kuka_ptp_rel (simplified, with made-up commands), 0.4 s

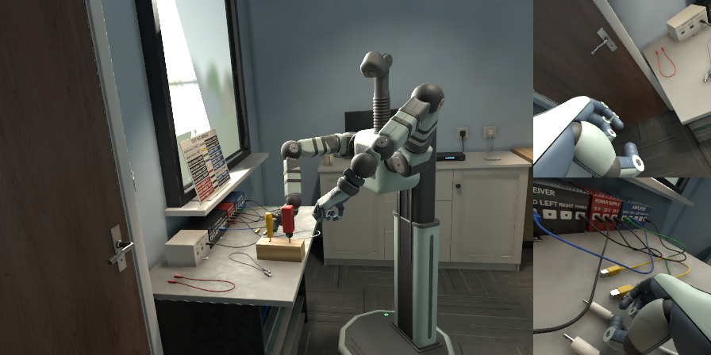R joints 96 3 25 95 68 16 114, 489 -280 12, 49 -8 -87, -17 -99 0, 4, tips 15 27 89, 15 52 91, 5 36 62, -8 34 55. L joints 169 34 -23 108 -7 -25 -39, 478 383 306, -3 -17 -99, -99 16 0, 13, tips 14 -21 91, 14 -58 92, 6 -37 62, -8 -34 56. Torso joints 734. Base. Camera 926 1383 739, -25 -93 -25, -96 28 -8

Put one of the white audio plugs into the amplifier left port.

R: PTP_REL {A1 -1.72, A2 -0.43, A3 -0.51, A4 -2.57, A5 -0.84, A6 0.02, A7 -0.95}
R: GRIP(6.5)
R: SET_thumb({thumb_x 0.0, thumb_y -4.9, thumb_z 3.0})
R: SET_index({index_x -0.3, index_y 4.9, index_z 3.1})
R: SET_middle({middle_x 0.0, middle_y 1.0, middle_z 2.0})
R: SET_ring({ring_x 0.0, ring_y 0.0, ring_z 2.6})
L: GRIP(14.1)
